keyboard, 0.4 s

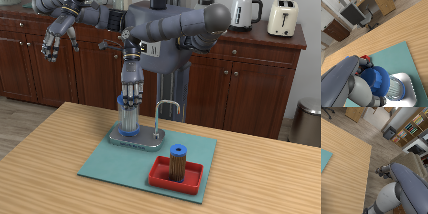R -333 449 1115, 0 100 0, -54 0 -84, 96, tips 15 -12 123, 21 106 124, 4 106 125, -13 107 122, -28 104 102. L -100 579 1022, 0 100 0, -6 0 100, 71, tips 15 -7 125, 21 -93 126, 4 -92 125, -13 -88 122, -27 -87 110. Camera 760, 1 51 86, 100 -3 0

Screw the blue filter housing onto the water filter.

L> d1 w1 e45 x15
